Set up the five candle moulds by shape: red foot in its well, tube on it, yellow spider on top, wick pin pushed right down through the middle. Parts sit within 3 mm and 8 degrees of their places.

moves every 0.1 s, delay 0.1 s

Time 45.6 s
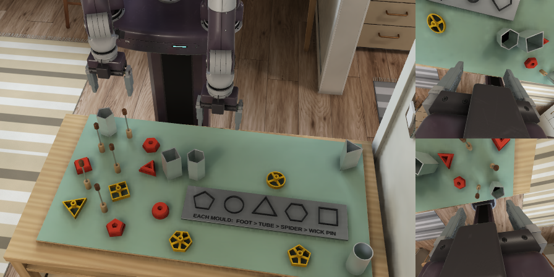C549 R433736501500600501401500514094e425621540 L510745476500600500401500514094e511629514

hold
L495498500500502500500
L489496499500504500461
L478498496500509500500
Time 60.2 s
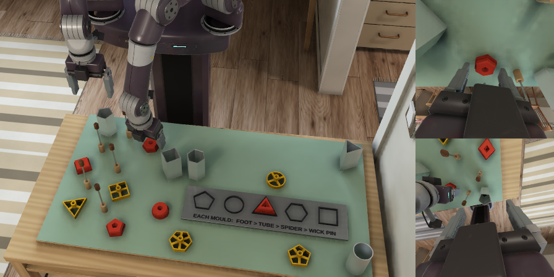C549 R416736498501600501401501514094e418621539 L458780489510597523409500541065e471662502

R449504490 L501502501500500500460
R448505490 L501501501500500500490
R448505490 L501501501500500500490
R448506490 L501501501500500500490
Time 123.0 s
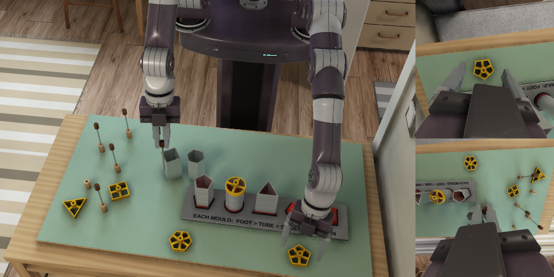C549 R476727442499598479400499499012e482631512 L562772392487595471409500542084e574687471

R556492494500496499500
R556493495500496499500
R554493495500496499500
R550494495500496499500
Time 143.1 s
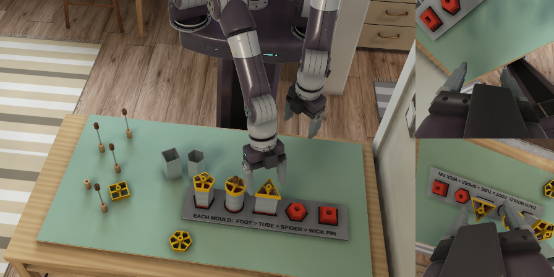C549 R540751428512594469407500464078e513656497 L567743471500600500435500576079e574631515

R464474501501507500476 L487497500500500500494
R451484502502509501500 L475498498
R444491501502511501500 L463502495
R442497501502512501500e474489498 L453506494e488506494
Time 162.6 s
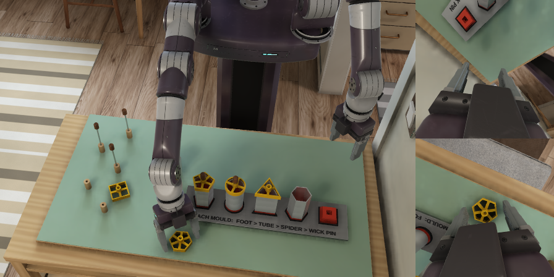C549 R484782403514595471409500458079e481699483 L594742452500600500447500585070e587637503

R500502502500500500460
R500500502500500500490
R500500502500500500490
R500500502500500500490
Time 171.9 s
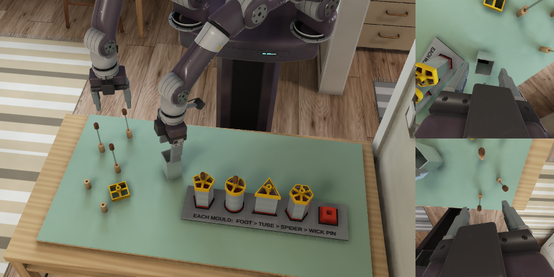C549 R434743491500600500401500488076e459629526 L475759462489599495456500590070e526665503

hold
hold
Re502503503 L501504501
L501509500500501500500
L502515500
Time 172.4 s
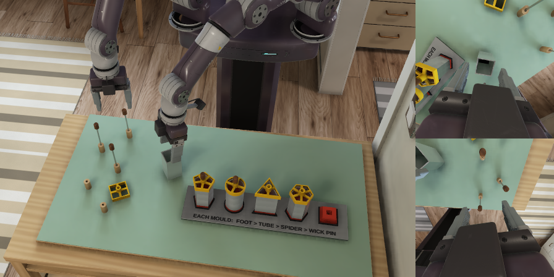C549 R434743491500600500401500488076e460630526 L475759461489599495456500590070e527666503

L501518500
R501499501 L501517501
L501510501500500501460
L501504501499500501460
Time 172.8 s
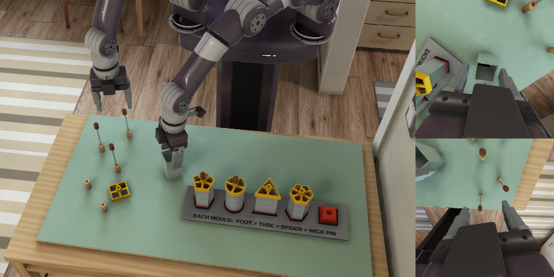C549 R434743491500600500401500488076e460630526 L475767461490599495457500590070e526671502

L502502502500500500460
L502500501500500500460
L502500501500500500490
L502500501500500500490
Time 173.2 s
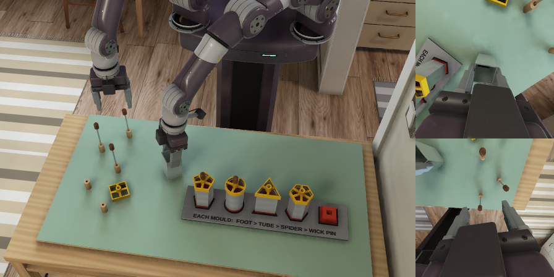C549 R434743492500600500401500488076e460630526 L475768461489599495457500590045e526671502

L501500501500500500490
L501495501
L502490501
L501486501
L501487501
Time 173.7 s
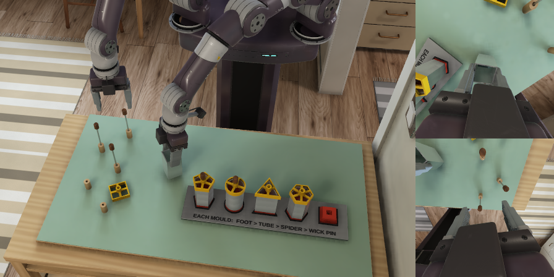C549 R434743491500600500401500488076e460630526 L476766461489599495457500590045e526670502

L501492501
hold
hold
hold
R501496501 L501496501
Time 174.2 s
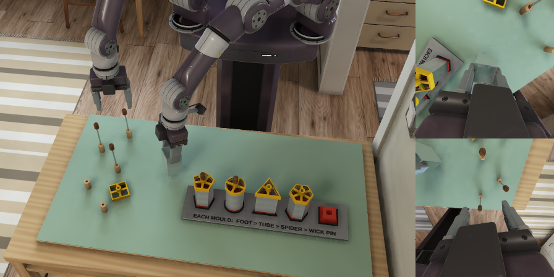C549 R434743491500600500401500488076e460630526 L475763461489599495457500590045e526668503

R501490501e500492499 L501489501e500492500
R501482501e499483499 L501481501e500484500
R502475501e500477499 L501475501e500478500
R502473501e501477501 L502473501e500477500
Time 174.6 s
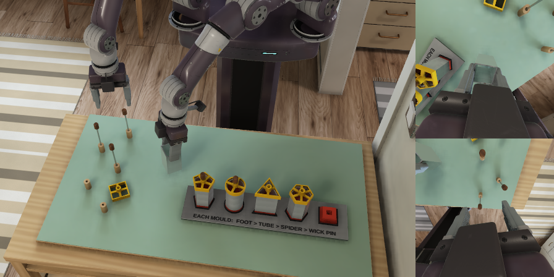C549 R434739491500600500401500488076e460626527 L475759461489599495457500590045e526664503

R501475501e501478501 L501474501e500478500
R501480501e499481499 L501479501e499481499
R501487501e497485496 L501487501e498486498
hold
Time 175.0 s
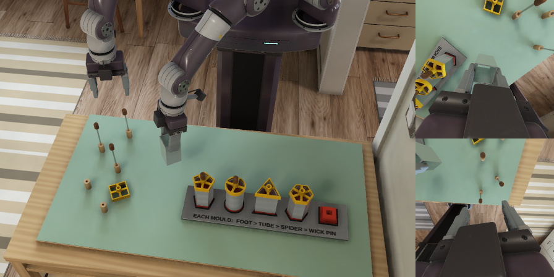C549 R434729491500600500401500488076e461617527 L475749461489599495457500590045e527655503

hold
hold
hold
hold
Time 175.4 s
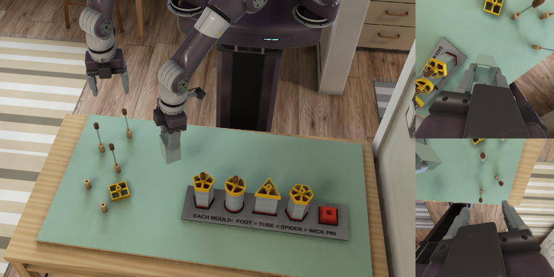C549 R434728491500600500401500488076e460615526 L475748461489599495457500590045e526653503

B500503500
B500515500
B501531500
B501545501
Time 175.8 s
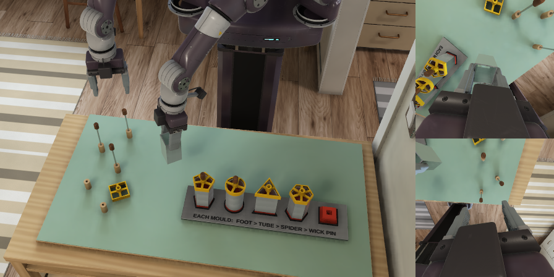C549 R435728491501600500401501488076e462615526 L476748461489599495457500590045e528653502

B501551501
B501551501
B501542500
B501526500
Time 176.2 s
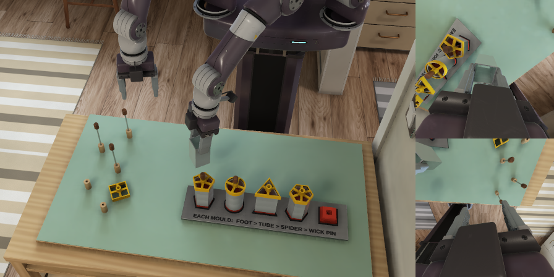C549 R458727487500600500401500488076e483615522 L499748457488599495457500590045e549653499

hold
hold
hold
hold
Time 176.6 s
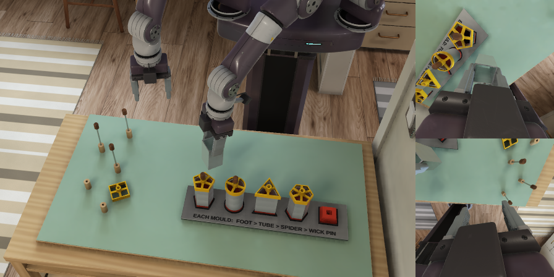C549 R463728486500600500401500488076e488615521 L504748456489599495457500590045e555653498

hold
hold
hold
hold
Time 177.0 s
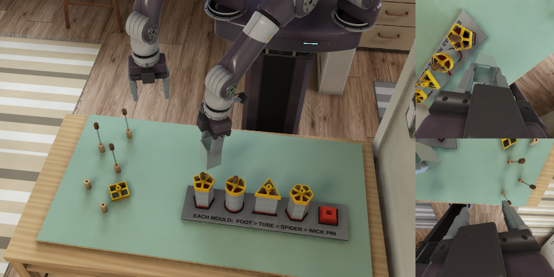C549 R463727486500600500401500488076e489615521 L504748456489599495457500590045e555653498

hold
hold
R499501503 L504493500
R495505505499500500463 L508487499500498500500
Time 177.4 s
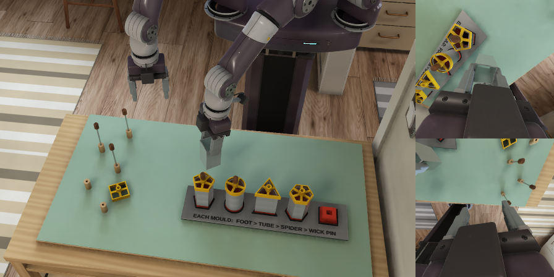C549 R462728486500600500401500488076e488615521 L504748456489599495457500590045e555653498

R486511509497500500500 L518480495500495500500
R477516512496500500500 L529477490500491500500
R471521516496500500500 L540477485500487500500
R467525518496500500500 L548480482500485499500
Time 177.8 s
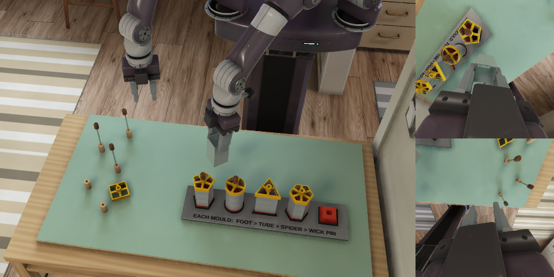C549 R456732489501600496401500488039e483618522 L510741454489599494451500587045e559646498

R468525517495500500500 L552483481500484499500
R472523516496500501500 L553485481500484499500
R478520513497500501500 L554487481500483499500
R484517510498500501500 L554488480500483499500
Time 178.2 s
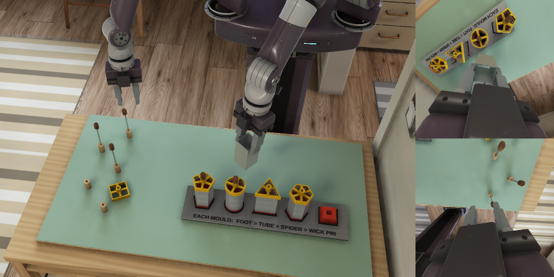C549 R443743496502600490401501488039e471626524 L531734445491599491433500574045e571636496

R491512506498500501500 L554490480500483499500
R496507503 L554491480500483499500
R499503502 L554494480500483499500
L555498480500483499500
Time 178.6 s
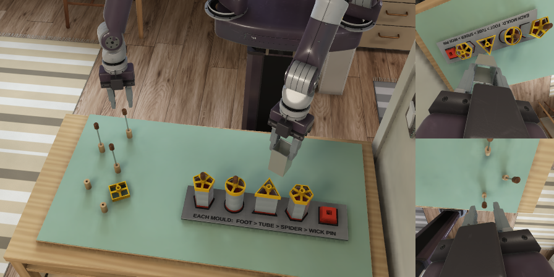C549 R438749498501599488401500488039e466631525 L553730437494599490417500555045e582631493

R501499501500500500500 L554502480499483499500
L553508480499483499500
L550517482500484499500
L546526483500486500500
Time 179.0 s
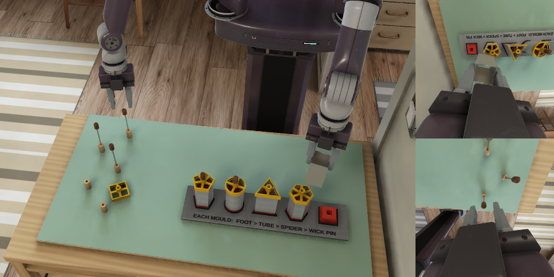C549 R438749499501599488401500488039e466632525 L575731428497599488406501533045e592632488

L537535487499489500500
L527540491499492499500
L516538495499495499500
L508531498
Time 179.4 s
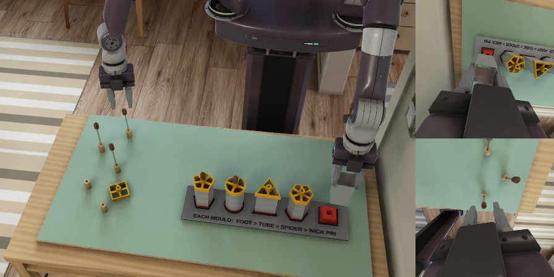C549 R438749498501599488401500488039e466632525 L590745422499599488401501517045e599641481

L503522500500499500500
L502513501
L501505501
L501501501
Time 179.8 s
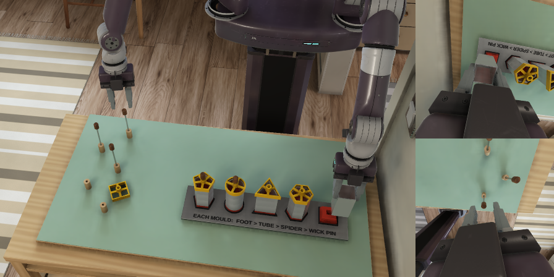C549 R438749498501599488401500488039e466632525 L592755421500599488401502515045e599649477

hold
hold
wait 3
L496500501
L491502502499499500500
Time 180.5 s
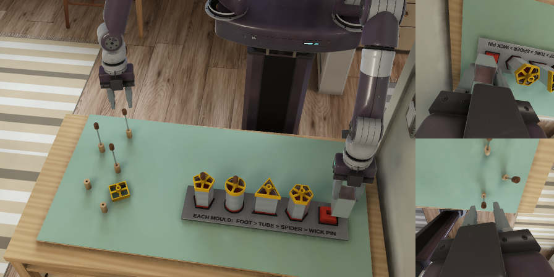C549 R438749498501599488401500488039e466632525 L592756421500599488401502515045e599649477

L489503502
L489504503
L492505502
L496505501
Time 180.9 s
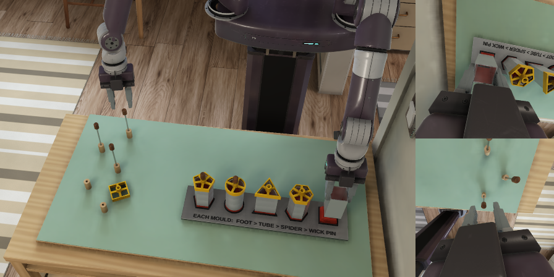C549 R438749499501599488401500488039e466632525 L587758422500599487401502514045e596650477

L499506501
L500507501
L501508501
L501507501
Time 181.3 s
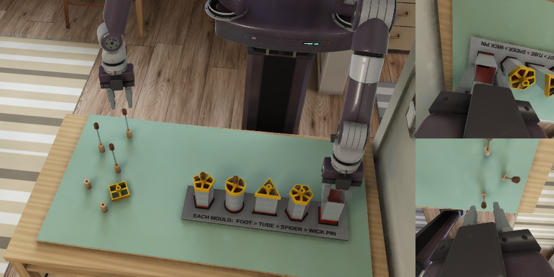C549 R438749498501599488401500488039e466632525 L586761422500599488401502514045e595653477

L501506501
L501505501
hold
hold
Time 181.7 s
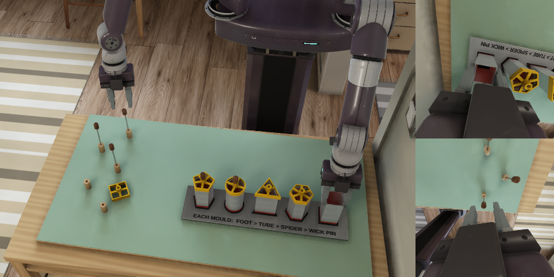C549 R438749499501599488401500488039e466632525 L586763422500599487401502514044e595655476

hold
R503503501 L502501501500500500522
R504508502
R504514501 L501500501
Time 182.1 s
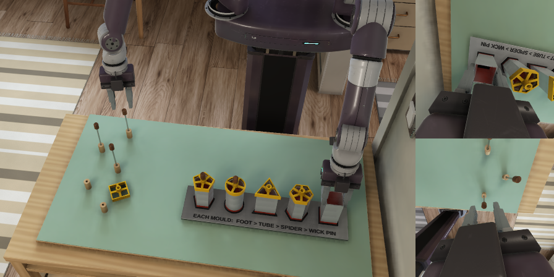C549 R438751499501599488401500488039e466632525 L586764422500599488401502514059e595655476

R502517501
R501515501 L501498501
R501510502500500500461 L501497501
R501504501 L501493501
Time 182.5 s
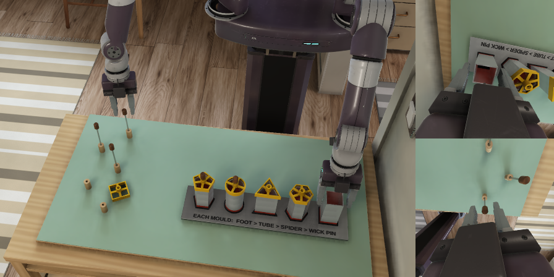C549 R439757499502599488401500488036e464637524 L586763422500599487401502514066e595655476

L501487501
R501500500 L501478501
L501470503500500500528
L504469514501500500500
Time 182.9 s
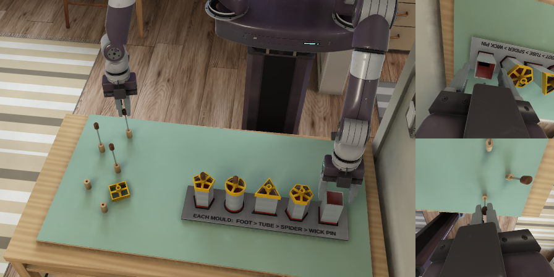C549 R439758499502599488401500488013e463638523 L586757422500599487401502514066e595651477

R500499501 L506472527502500500500
R500494501 L508479540504500500500
R501486501 L510484549505500500500
R501473501 L512488553505500500500
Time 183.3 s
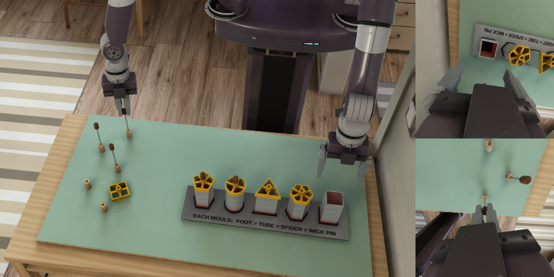C549 R439758499502599488401501488013e463638523 L588747432500599489401502514094e597638484

R504463500 L512491553505500500500
R514463493 L512494550505500501500
R527468485 L511496547504500500500e506487522
R538475478 L509498538504500500500e504491519
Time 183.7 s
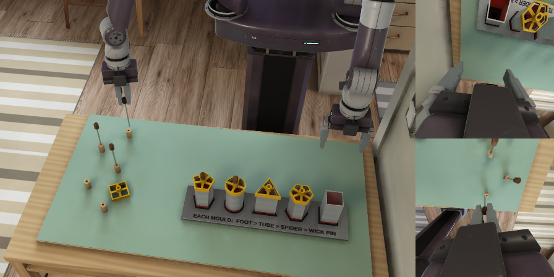C549 R442743497501599488401500488013e470627526 L593743455500600496401500514094e600628495

R544479473 L507500530
R548483471 L505503520503500500500
R549486471 L503504512
R550488471 L501502505
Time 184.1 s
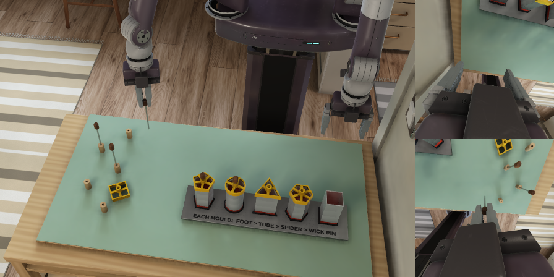C549 R457736487501599488401499488013e482619521 L595743466500600499401500514094e601625501

R550489470
R550490471
R549490471
R549490470 L501500501
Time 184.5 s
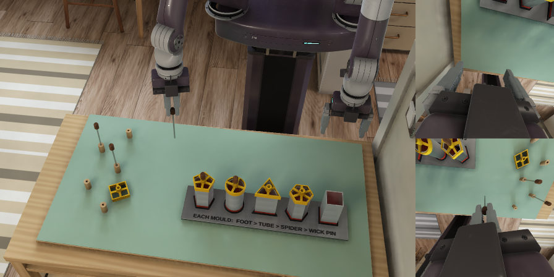C549 R480731473501599489401499488013e495616516 L595744467500600500401500514094e601625501

R550491470
R550492470
R550492470
R550493470
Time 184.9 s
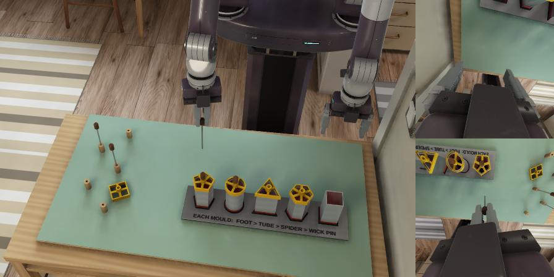C549 R501727460500599489401499488013e506616511 L595744467500600500401500514094e601625501

R550493471
R550493471
R550493471
R548494471 L500499501
